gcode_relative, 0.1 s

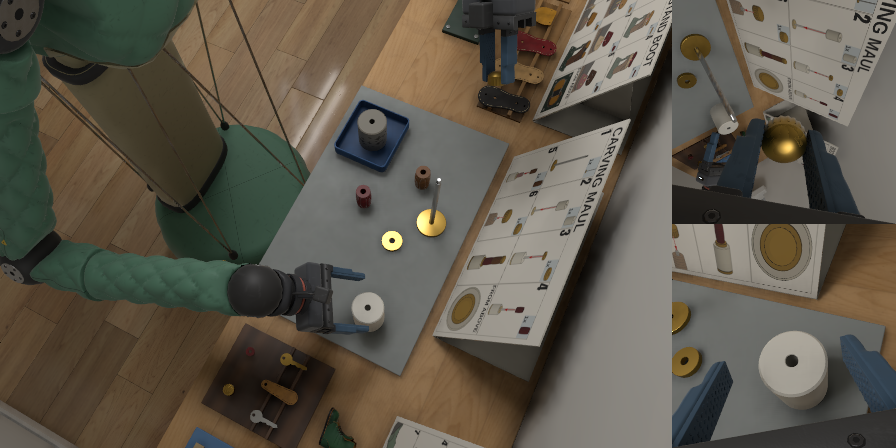R 645 -301 111, 67 39 -63, 50 -87 -1, 85. L 717 78 350, 37 -60 -71, 75 -25 61, 31. Camera 808 -527 1213, -23 29 -93, 89 45 -8

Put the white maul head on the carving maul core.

T1 G91 G1 X-0.1 Y-1.3 Z-0.3
T2 G91 G1 X0.0 Y0.0 Z0.0 A0.0 B0.0 C0.0 S0.1
